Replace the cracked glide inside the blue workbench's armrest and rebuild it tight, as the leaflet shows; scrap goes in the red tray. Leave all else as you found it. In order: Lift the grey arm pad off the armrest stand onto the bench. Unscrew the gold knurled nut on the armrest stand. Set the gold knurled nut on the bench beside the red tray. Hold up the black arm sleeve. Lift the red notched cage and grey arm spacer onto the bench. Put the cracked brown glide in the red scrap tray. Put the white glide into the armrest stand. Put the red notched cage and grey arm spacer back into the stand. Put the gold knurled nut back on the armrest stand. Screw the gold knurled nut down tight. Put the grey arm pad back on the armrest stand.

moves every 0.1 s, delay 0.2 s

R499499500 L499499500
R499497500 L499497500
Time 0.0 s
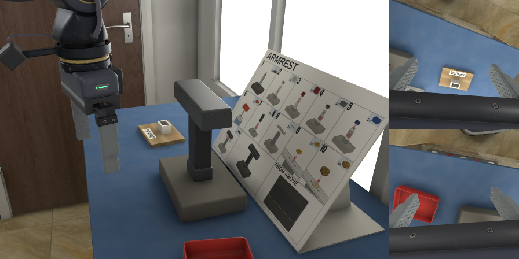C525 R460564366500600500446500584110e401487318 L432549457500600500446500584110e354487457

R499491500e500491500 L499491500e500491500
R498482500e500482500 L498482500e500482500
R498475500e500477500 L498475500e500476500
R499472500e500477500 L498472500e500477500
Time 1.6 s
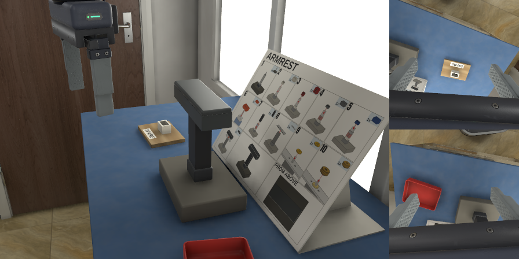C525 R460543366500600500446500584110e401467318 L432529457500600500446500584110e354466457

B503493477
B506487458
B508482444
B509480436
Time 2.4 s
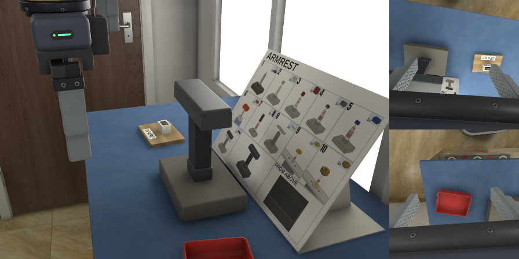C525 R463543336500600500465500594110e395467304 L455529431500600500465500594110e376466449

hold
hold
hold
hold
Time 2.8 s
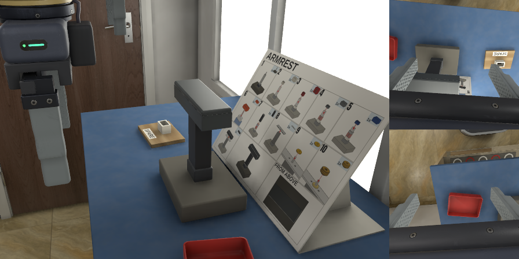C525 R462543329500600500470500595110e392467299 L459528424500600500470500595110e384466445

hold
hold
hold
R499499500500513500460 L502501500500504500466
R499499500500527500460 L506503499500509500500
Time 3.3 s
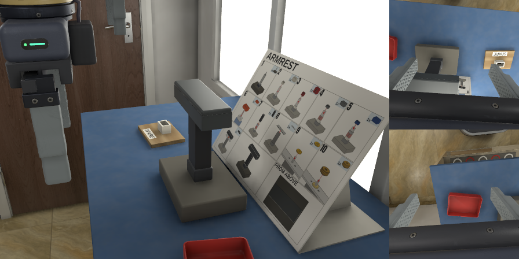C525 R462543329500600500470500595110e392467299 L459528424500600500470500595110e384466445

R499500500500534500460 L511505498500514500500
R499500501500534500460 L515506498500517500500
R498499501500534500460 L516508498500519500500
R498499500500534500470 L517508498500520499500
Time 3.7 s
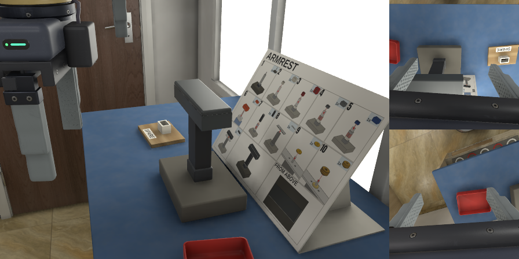C525 R462543329500600500500500600090e392466299 L462530424499600500481500598102e387467445

R498499500500534500500 L516507497500520499500
R499499500500534500500 L516507498500520499500
R499499500500534500500 L517508498500520500500
R499499500500534500500 L517508498500520500500
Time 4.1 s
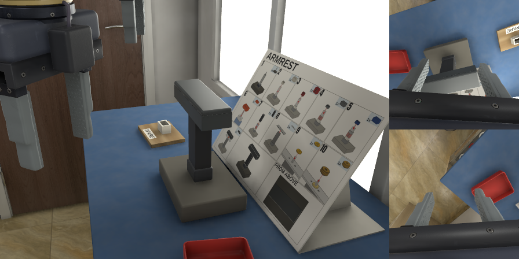C525 R462543329500600500546500589055e392466299 L469533423500600500509500600076e394470444

R499500500500534500500 L517508498500520500500
R499499501500534500500 L516507498500520499500
R498499501500534500500 L516507497500520499500
R498499500500534500500 L516507498500520500500
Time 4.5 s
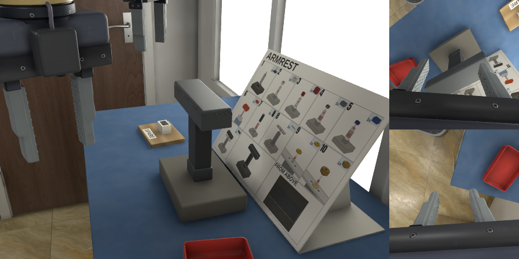C525 R462543329500600500582500557046e392466299 L477537422499600500537500593076e401474443

R499500500499534500500 L516508498500520500500
R499499500499534500500 L516508498500520500500
R499499501500534500500 L517508497500520499500
R498499500500534499500 L517507498500520499500
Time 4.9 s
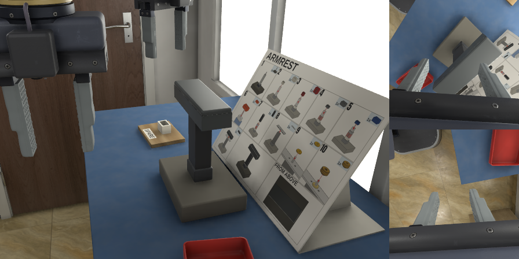C525 R462543329499600500599500513046e392466300 L484540421500600500561500579076e409478443

R499499500500534499500 L517507498500520500500
R499499500500532500500 L516507498500520500500
R499499501500521500500 L516508498500520500500
R498500501500509500500 L515507498500519499500
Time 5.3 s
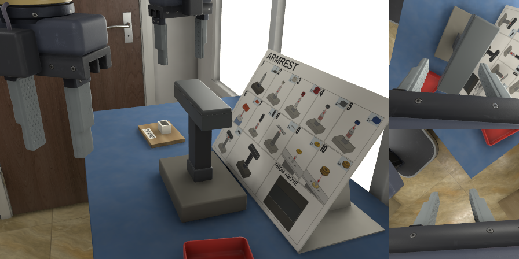C525 R462543329500600500594500466046e391466300 L491543420500600500581500558076e416484441

L512506498500515499500
L508504499500511500500
R499499500 L504502500500506500500
hold
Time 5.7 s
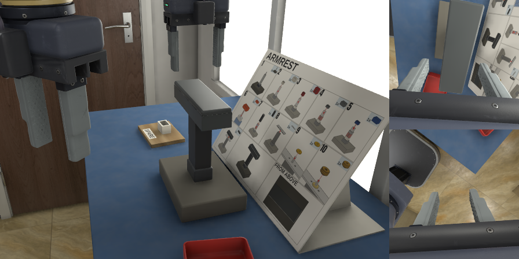C525 R462543329500600500585500448046e392466300 L498546419500600500594500535076e422490439

hold
hold
hold
hold
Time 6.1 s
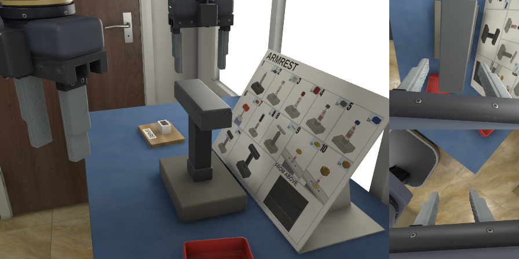C525 R462543329500600500585500448046e392466300 L499547419500600500595500530076e423491439

R498498501 L498498500
R497498501
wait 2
L498500501
L498501501
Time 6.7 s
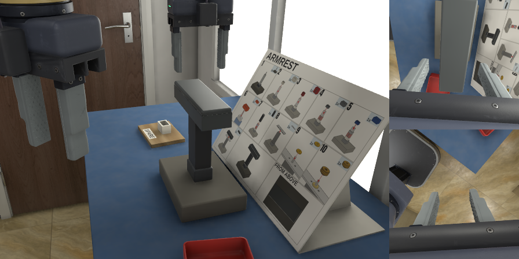C525 R462543329500600500586500448046e391466300 L499546419500600500595500530076e423491439

L498510501
L499522501
L499537501
L499544501
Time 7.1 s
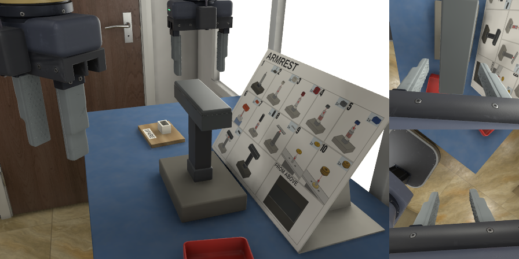C525 R462543329500600500586500448046e391466300 L499549419500600500595500530076e423491439

L499539501
L499525500
L499511500
hold
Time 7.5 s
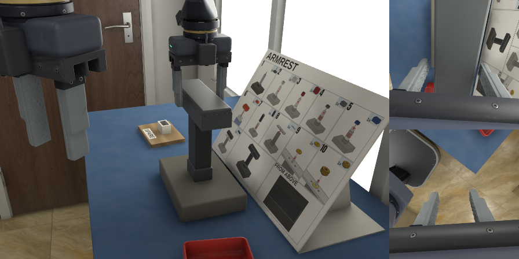C525 R462543329500600500586500448046e391466300 L499565419500600500595500530076e425493441

hold
L499499501500500500460
L499499501500500500460
L499499500500500500460
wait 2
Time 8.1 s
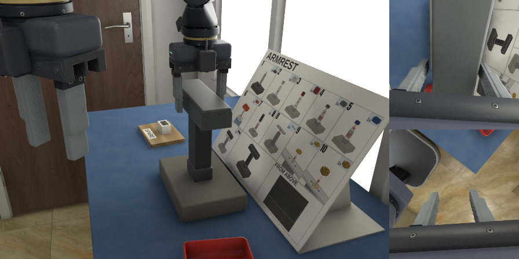C525 R462543329500600500586500448046e391466300 L499567419500600500595500530076e425494442

L498499501500500500460
L498499500500500500490
L498499500500500500490
L498499500500500500490
hold
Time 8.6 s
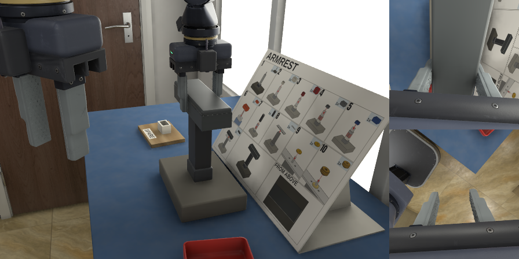C525 R462543329500600500586500448046e391466300 L499567419500600500595500530057e425494442

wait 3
L498492500
L498484501
L497470503
L495465507
L493474521500496500500
L488487536500492500500
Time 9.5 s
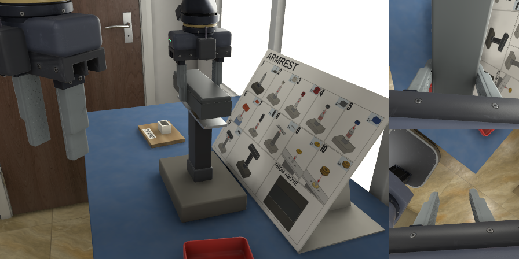C525 R462542329500600500586500448046e391466299 L499559420500600500595500530057e424493441

L484496549499489500500
L481499554499489500500
L481500557500489500500
L481500556501489500500
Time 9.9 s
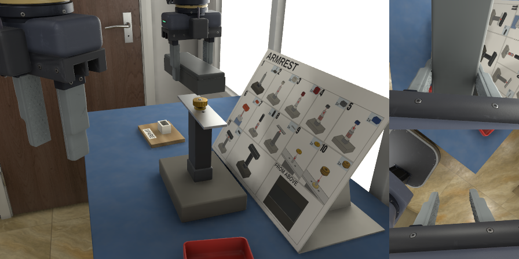C525 R462543329500600500586500448046e391466300 L494555435500600500591500541057e418488448

L481500556500488500500
R500500502 L481500556500488500500
R503500510 L481500555500489500500
R507501520500499500500 L481501556501489501500
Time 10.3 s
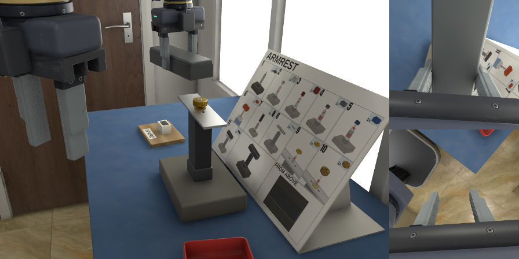C525 R462543329500600500586500448046e391466300 L487555458500600500583500555057e410485458

R512502532 L481501556500488500500
R517504542 L482501556500488500500
R519504549 L481500556500488500500
R519504549500499500500 L481500555501489500500
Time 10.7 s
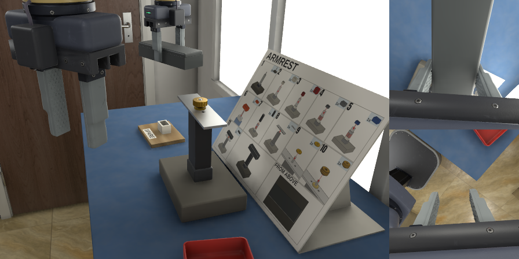C525 R466543339500600500586500449046e397466302 L479556480500600500573500568057e404485465

R520503550 L481500556501489500500
R519503549 L482500554500489500500
R519504548 L482501553500488500500
R519504548500499499500 L482504552501488500500
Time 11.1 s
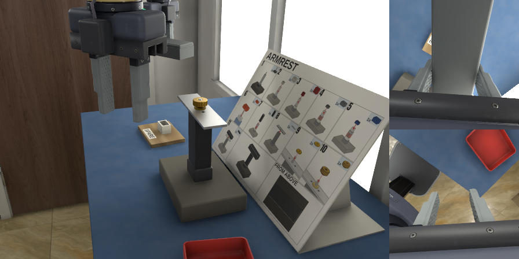C525 R474545360499600500586501450046e413466312 L472556503500600500561500579057e400487472

R520504548 L485513543501486500500
R520504549501499499500 L489523532500484500500
R520504548 L494534517500482500500
R519503547 L496541507500481500500
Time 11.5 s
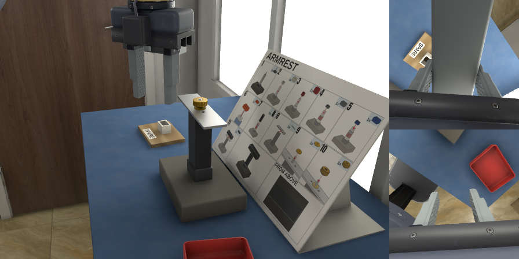C525 R483547380500600499587500450046e426469325 L466560523500600500545500589057e400493479

R520504547500499500500 L498546500501481500500
R519504547 L499548499501481500500
R520504548 L499550498500480500500
R519503546501499499500 L499550499500480500500e509521509
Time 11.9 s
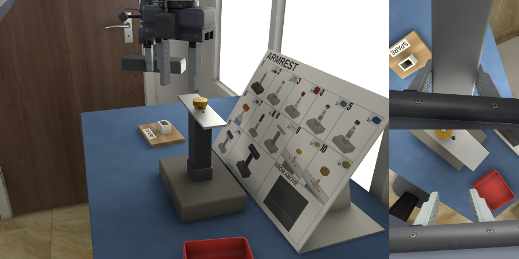C525 R491549400499600499587500451046e437476341 L465578526499600500520500598057e402498482

R515503536 L499549499500481500500
R510502524 L499548498500483500500
R505500511 L499544498500490499500
L499539498
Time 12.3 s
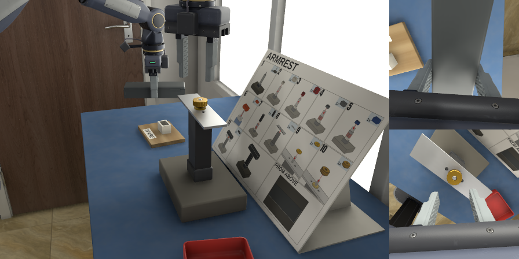C525 R498550417500600500588500452046e444487358 L465599527499600500493500600057e406506485

L500526498
L499517498501500500500
L499506499
L499501499
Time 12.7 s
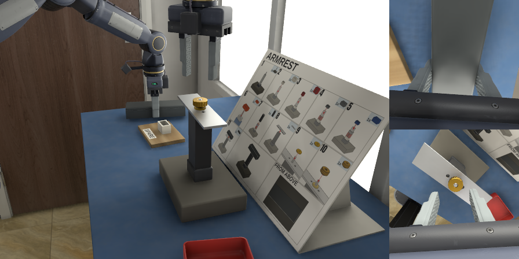C525 R499550419500600500588500452046e445490362 L465614526500600500487500599057e409514487

L500499499500500500500
hold
hold
L499499499
hold
R499499498
R500499497
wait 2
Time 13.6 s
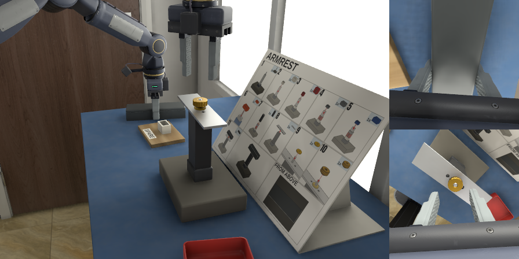C525 R499550419500600500588500452046e445490362 L465615526500600500487500599057e410515487

hold
R499508498 L499499499500500500519
R499518498
R499528498500501500500
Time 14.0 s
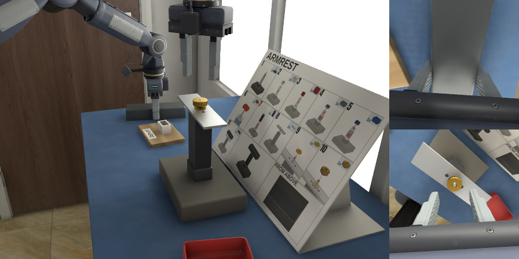C525 R499550419500600500588500452046e445489361 L465615526500600500487500599057e410515487

R500531498
R499527498
R499518498500500500460 L500498499
R499508499500500500460 L500493499
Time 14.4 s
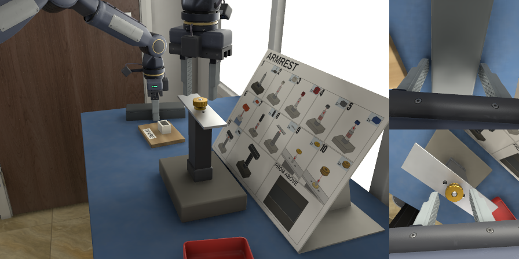C525 R499562419500600500588500452046e446491361 L464615527500600500487500599076e410515487

R499503499500500500460 L500486498
L499476498
R499499498500500500464 L499471498
L499474499
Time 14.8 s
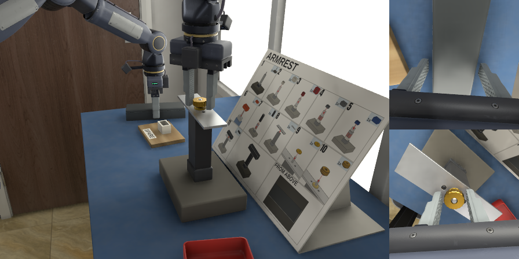C525 R499566419500600500587500452030e447492362 L465612526500600500487500599076e409514487

L499482498
L499491499
hold
hold
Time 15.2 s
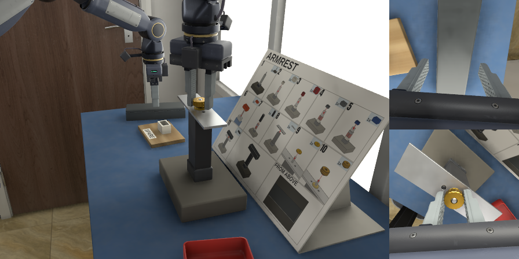C525 R499566419500600500587500452028e447492362 L464603526500600500487500599076e407509486

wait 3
L500498498
R499498499500496500500 L500498496500500499490
R499498499500477500500 L499495487498499497500
R499498499500455500500 L499492475497498493500
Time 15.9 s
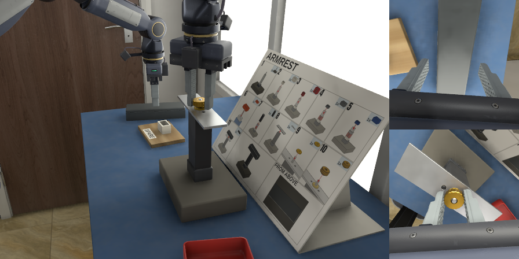C525 R499566419500600500588500452028e447492362 L465603526500600500487500599076e407508486

R499498499500444500500 L500487461495496489500
R499498499501441500500e510508492 L500483448493495485500
R499498499501440500500 L499481442492495484500
R499498499500440501500 L499481441492495484500
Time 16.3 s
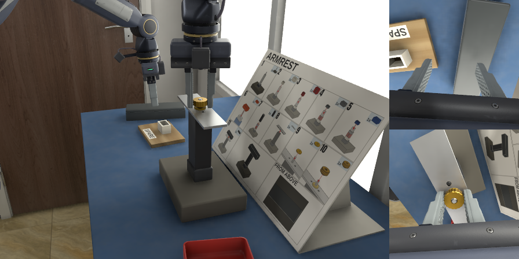C525 R499566419500600499599500511028e449492360 L465600515511599495483507598066e402501484

R499498499500440501500 L500481441491495483500
R499498499500441501500 L500481442491495483500
R499498499500441500500 L500482442492495484500
R499498499500440500500e509508494 L502482440492495483500
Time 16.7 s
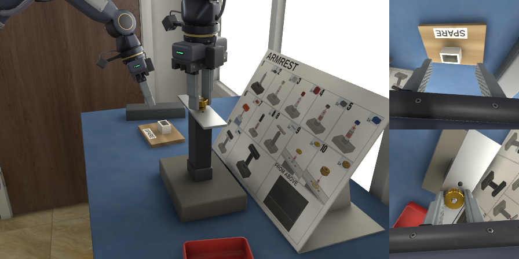C525 R499566419500600500559500581028e452495357 L465592491535593486479523595066e389488481

R498498499500441501500 L505486441494496484500
R498498499500441501500 L508490443497496484500
R499498499500441500500 L512494444504495486500
R499498499500442500500 L515497447511495488500
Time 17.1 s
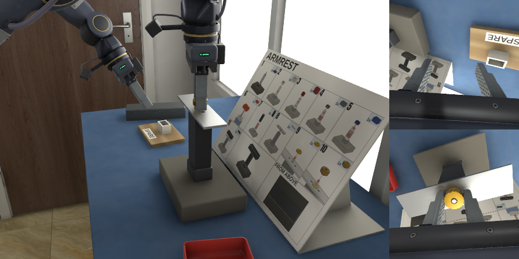C525 R499565419500600500479500598028e455497354 L467586468556581481480536591066e379482479

R499498498500443500500 L518500448514495489500e547490459
R499498498500442500500e508509496 L520502449515494489500e553498457
R499498498499441500500 L521504450516494489500e556506454
R499498499499442500500 L521504450516494489500e556512448
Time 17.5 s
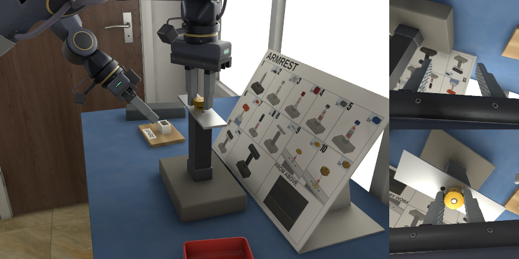C525 R499565419500600500414500551028e457500353 L473586446570571496479526594066e390479469

R499498499500442500500 L521503450515495489500
R499498499500440500500 L520502450515495489500
R499498499500441500500 L516502459512495491500
R499498499500441500500 L511501469509496493500
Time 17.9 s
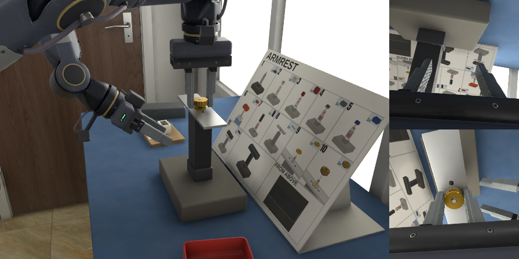C525 R499565419500600500404500470028e459503351 L482588426579559516474509596066e412483449

R499498499500441500500e506509497 L506500484505498496500
R499498499500441500500 L501499494
R499498499500440500500
R499498499500441500500
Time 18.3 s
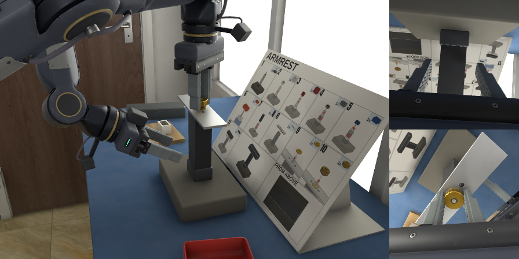C525 R499565419500600500458500409028e461505350 L487588415582550526470500595066e422489431

R499498499500440500500
R499498499499443500510e505510500
R499498499499461500500
R499499499500483500500
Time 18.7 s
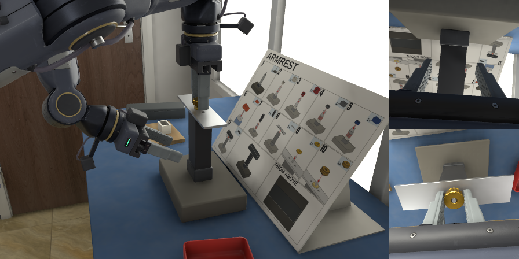C525 R499565419500600500539500408028e463508349 L487588415583550526470500595066e422489431

hold
R498500500500503500500
R498499500500521500500
R498499500500543500500
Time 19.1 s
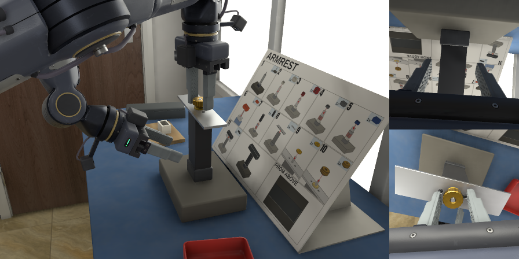C525 R499565418500600500560500420038e464509348 L487588415583550526470500595066e423489431

R499499500500556500500
R499499500500559500500
R499499500500559500500e497497504
R498499500500560500500
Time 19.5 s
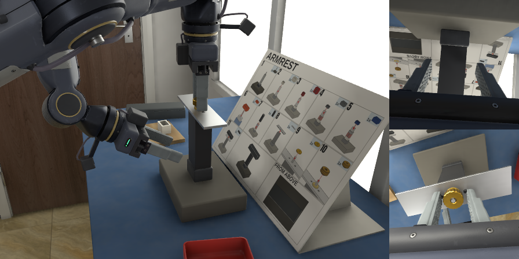C525 R499565419500600500505500400038e463507349 L487588415583550526470500595066e423489431

R499500499500559500500
R499499499500559500500
R499499500500558500500
R499499500500560500500e497496504
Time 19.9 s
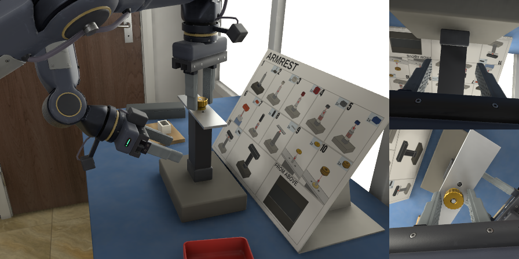C525 R499565419500600500429500430038e461505350 L487588415583550526470500595066e422489431

R499499500500559500500
R498499499500559500500
R498499500500560500500
R499499500500559500500
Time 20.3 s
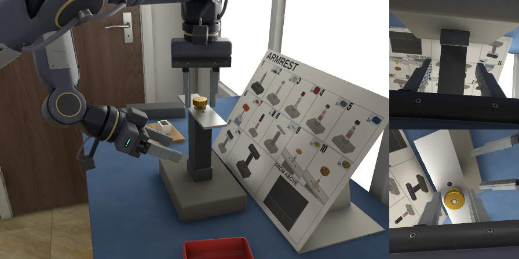C525 R499565419500600500400500506038e459502351 L487588415583550526470500595066e422489431

R499499500500559500500e496497505
R499499499500559500500
R499500499500559500500
R499499500500559500500
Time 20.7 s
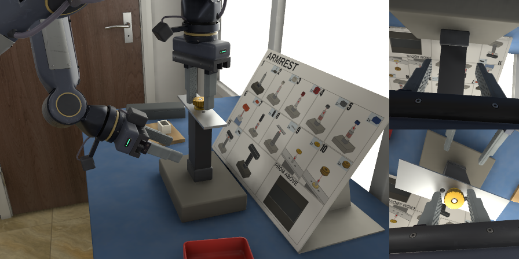C525 R499565419500600500438500579038e457499353 L487588415583550526470500595066e422489431

R499499500500559500500
R499499500500558499500e496497505
R499499499500559500500
R498499499500559500500
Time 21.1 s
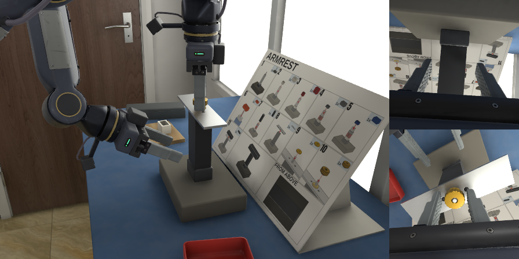C525 R499565419500600500516500599038e454497355 L487588415583550526470500595066e422489431

R499499500500560500500
R499499500500560500500
R499499500500560500500
R499499499500558499500
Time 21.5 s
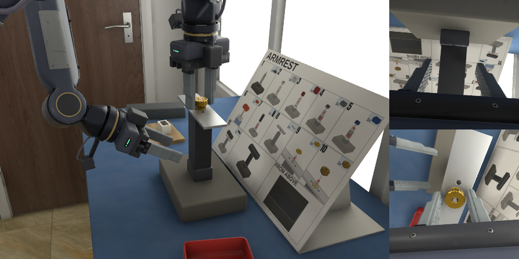C525 R499565419500600500584500554038e451495357 L487588415583550526470500595066e422489431

R499499500500539499500
R499499499500516500500
hold
R499500499500500500462
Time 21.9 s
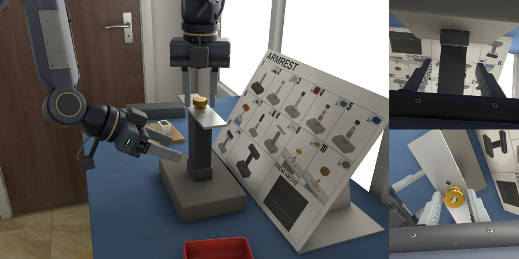C525 R499565419500600500600500492038e448492360 L486588415583550526470500595066e422489431

hold
hold
hold
R499499500
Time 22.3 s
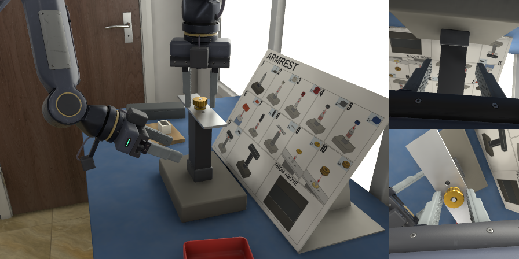C525 R499565418500600500600500491031e448493360 L487588415583550526470500595066e422489431

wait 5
R499499501
hold
hold
R498499501500476500500e506504496
R498499501500453500500
R498499501500441500500
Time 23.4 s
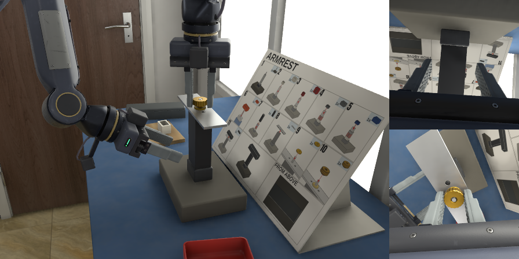C525 R499565418500600500600500493029e448493360 L487588415583550526470500595066e422489431

R498499501500439500500
R498499501500439500500 L499499500
R497499501500439500500
R497499501500440501500e509509494
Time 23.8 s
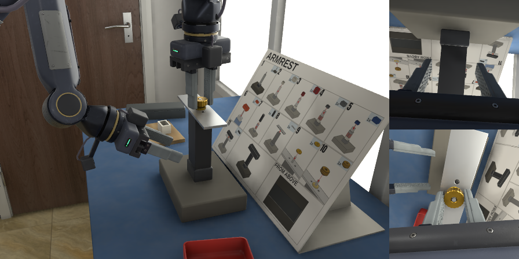C525 R499565419500600500574500567029e451494358 L487588415583550526470500595066e422489431

R497499501500439501500
R497499501500439501500
R497499500500440501500
R497499500500439500500
